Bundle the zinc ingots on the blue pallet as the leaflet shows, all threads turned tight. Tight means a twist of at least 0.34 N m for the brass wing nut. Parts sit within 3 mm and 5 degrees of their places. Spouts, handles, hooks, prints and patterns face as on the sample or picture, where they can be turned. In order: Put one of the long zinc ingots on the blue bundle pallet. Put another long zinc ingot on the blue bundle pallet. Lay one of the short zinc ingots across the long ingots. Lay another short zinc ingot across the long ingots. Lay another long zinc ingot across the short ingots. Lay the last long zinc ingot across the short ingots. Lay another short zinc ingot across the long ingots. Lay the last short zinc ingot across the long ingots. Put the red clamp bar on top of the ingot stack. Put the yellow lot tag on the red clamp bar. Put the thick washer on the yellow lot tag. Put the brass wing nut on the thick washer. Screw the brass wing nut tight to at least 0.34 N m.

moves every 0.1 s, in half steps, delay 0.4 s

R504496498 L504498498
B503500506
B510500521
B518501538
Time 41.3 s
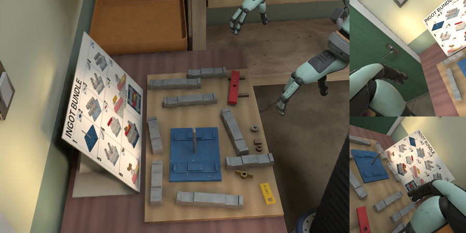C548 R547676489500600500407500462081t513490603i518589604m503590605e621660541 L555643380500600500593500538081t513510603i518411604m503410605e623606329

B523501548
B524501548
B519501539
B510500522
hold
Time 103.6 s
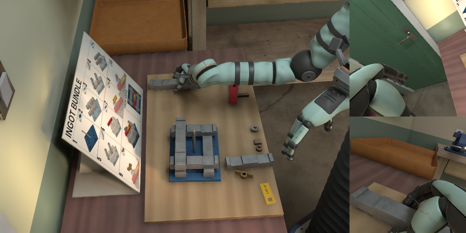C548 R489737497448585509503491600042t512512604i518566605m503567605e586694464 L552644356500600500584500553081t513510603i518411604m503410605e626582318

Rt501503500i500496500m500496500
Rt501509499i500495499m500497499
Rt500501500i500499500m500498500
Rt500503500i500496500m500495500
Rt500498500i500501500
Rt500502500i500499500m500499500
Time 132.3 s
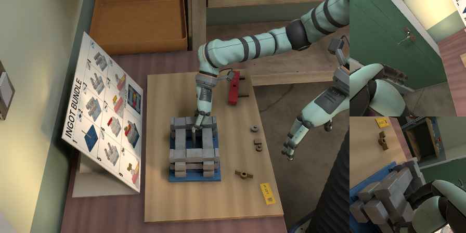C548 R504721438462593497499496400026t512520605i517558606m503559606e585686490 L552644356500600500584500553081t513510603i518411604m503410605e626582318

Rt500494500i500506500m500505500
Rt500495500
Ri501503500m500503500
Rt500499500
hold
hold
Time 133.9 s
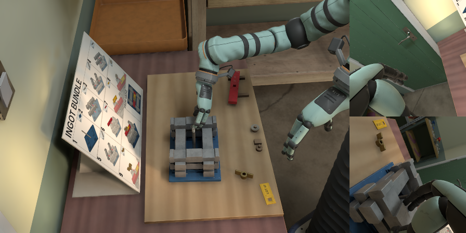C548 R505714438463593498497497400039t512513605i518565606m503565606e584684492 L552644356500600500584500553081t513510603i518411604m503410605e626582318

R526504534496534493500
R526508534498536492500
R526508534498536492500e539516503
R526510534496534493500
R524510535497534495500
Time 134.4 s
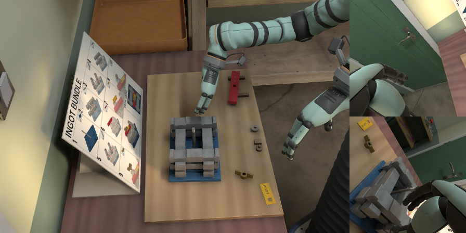C548 R510710446468595505472496404039t512513605i518565606m503565606e592684499 L552644356500600500584500553081t513510603i518411604m503410605e626582318

R526508534497536495500
R526508534496536493500
R526510534495534494500
R526510534496534496500
R524510535496536496500e541516484
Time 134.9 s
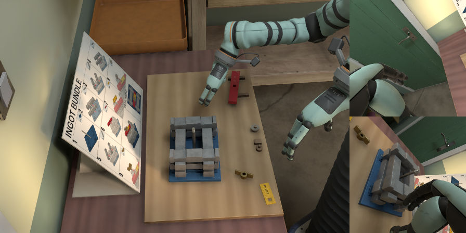C548 R516713456478597512441496419039t512513605i518565606m503565606e604688500 L552644356500600500584500553081t513510603i518411604m503410605e626582318

R524510535494536496500e539516480
R527510536494534496500e538512483
R527508536494534496500
R525510537494536496500
R524510535494536496500
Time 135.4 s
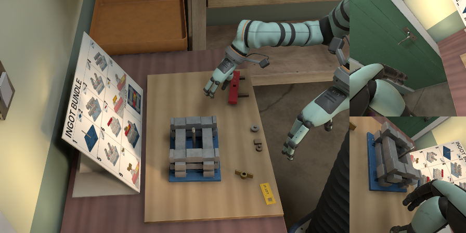C548 R524718467488599512415496447039t512513605i518565606m503565606e615692497 L552644356500600500584500553081t513510603i518411604m503410605e626582318

R526510534495534498500
R526510534495534498500
R527510536493536499500
R527512536493536499500e532502488
R526512534493534499500e530494503
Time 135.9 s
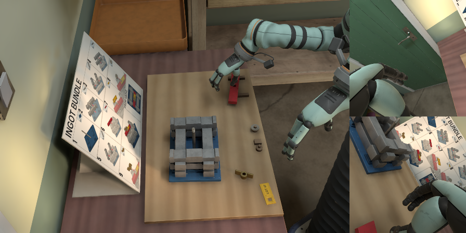C548 R531721477495600508403496478039t512513605i518565606m503565606e626694492 L552644356500600500584500553081t513510603i518411604m503410605e626582318

R523514533494532501500e529492508
R519518524496524502500e521492507
R513518513498514501500e513496504
R507508505e505498502
R504500503500502500500
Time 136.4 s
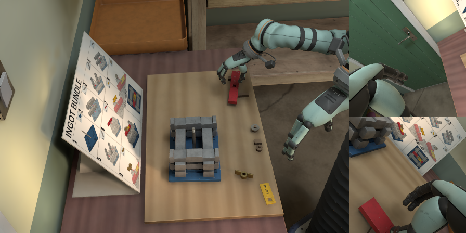C548 R537725487497600502401497511039t512513605i518565606m503565606e634694490 L552644356500600500584500553081t513510603i518411604m503410605e626582318

hold
R504496498
R504498498
R502510499
R500522500
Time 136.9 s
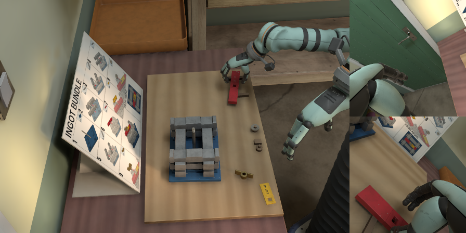C548 R539728489497600501402497518039t512513605i518565606m503565606e636693491 L552644356500600500584500553081t513510603i518411604m503410605e626582318

R500526500
R501526502
R503514501
hold
hold
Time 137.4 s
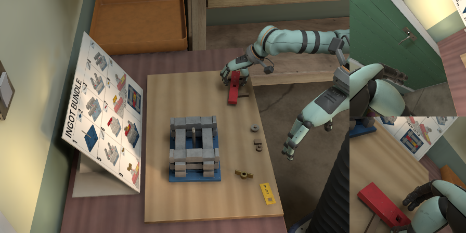C548 R538734489497600501402497518039t512513605i518565606m503565606e636694490 L552644356500600500584500553081t513510603i518411604m503410605e626582318

Rt500504500i500497500m500496500
Rt500509500i500491500m500491500
R502496499t501503500i500498500m500499500
Rt501510498i500494499m500497499
Rt501500500i500496500m500495500
Rt500505499i500495499m500496499
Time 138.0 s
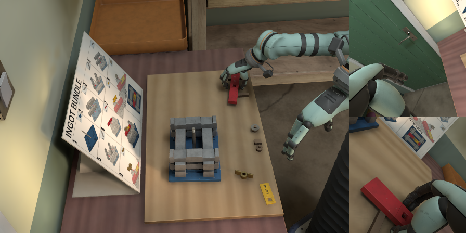C548 R538735489497600501402497518029t512518605i518560606m503560606e636694490 L552644356500600500584500553081t513510603i518411604m503410605e626582318

Rt501511498i500492498m500495499
Rt502520494i499488496m500495497
Rt502520494
Rt502521494i499487497m500494498
R502492499i500487496
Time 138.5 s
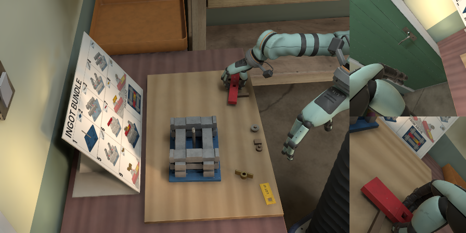C548 R538735489497600501402497518023t513521604i518556605m503557605e636694490 L552644356500600500584500553081t513510603i518411604m503410605e626582318

R502480499
R502464499m501493498
R504442498
R503424496
R493412481
R479412459500498500500
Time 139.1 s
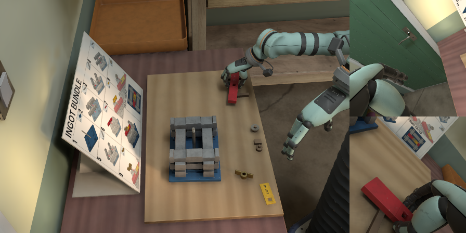C548 R538731489497600501402497518023t513521604i518557605m503557605e636694490 L552644356500600500584500553081t513510603i518411604m503410605e626582318

R466434437500496500500
R457458419500494500500
R453470412500492500500
R452478410500492500500
R453480412498494501500
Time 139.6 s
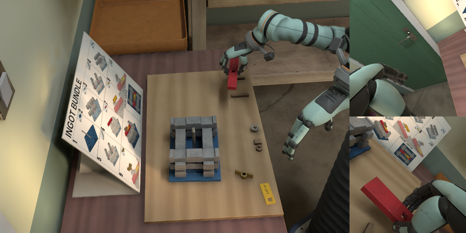C548 R534713481497600501401497517023t513521604i518556605m504557605e626695490 L553644356500600500584500554081t513510603i518411604m503410605e626582318

R455478411498494501500
R455478411501492502500
R455478411501492502500
R455478411498494501500
R455480411498494501500
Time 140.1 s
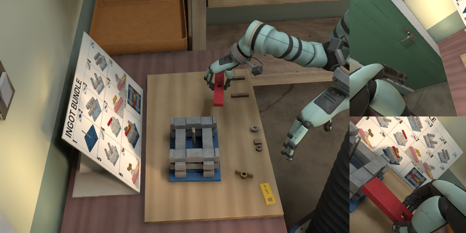C548 R519707454497600501401497510023t513521604i518556605m504557605e606699476 L552644356500600500584500554081t513510603i518411604m503410605e626582318

R457482414498494501500
R460484421498494501500e447478462
R470494441501494502500
R485504465
R495504485
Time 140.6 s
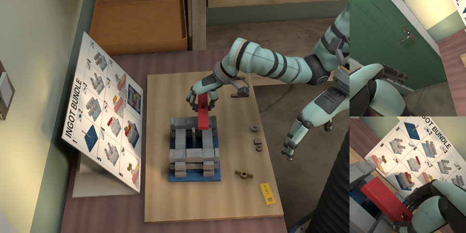C548 R505704429497600500400497504023t513521604i518556605m504557605e590696460 L552644355500600500584500554081t513510603i518411604m503410605e626582318

hold
hold
hold
R506500499499500498500
R506506499
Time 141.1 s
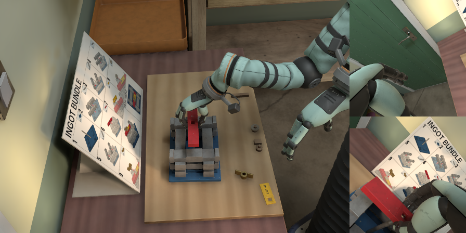C548 R502705422497600501400497502023t513521604i518556605m504557605e584693456 L552644356500600500585500553081t513510603i518411604m503410605e626582318

R506506499
R504502500502500499500
R503502501
R502502499
R504506498
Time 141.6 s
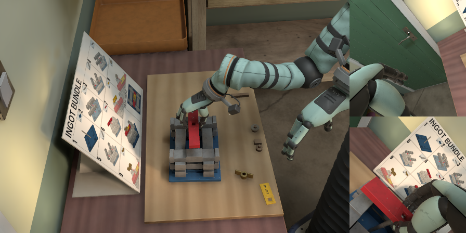C548 R502707422498600500400498502023t513521604i518556605m504557605e585694457 L552644356500600500584500554081t513510603i518411604m503410605e626582318

R504508500
R503510501
R503510501
R504510500
R504510498
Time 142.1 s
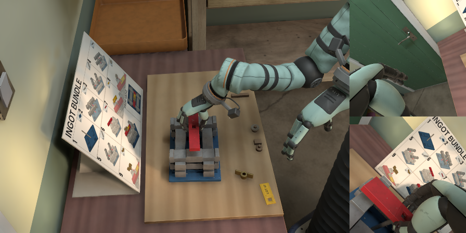C548 R502710422498600501400498502023t513521604i518556605m504557605e586694457 L552644356500600500584500553081t513510603i518411604m503410605e626582318

R504510498
R504508500
hold
hold
R504494498
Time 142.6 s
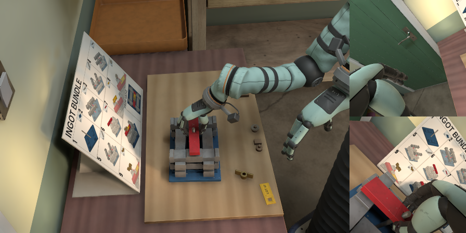C548 R502715422498600501400498502023t513521604i518556605m504557605e587695459 L552644356500600500584500553081t513510603i518411604m503410605e626582318

hold
R504496498t502515495i499490497m500495498
Rt501505499i500497499m500498499
Rt500499500i500501500m500501500
Rt500499500i500501500m500501500
Rt500498500i500502500m500502500
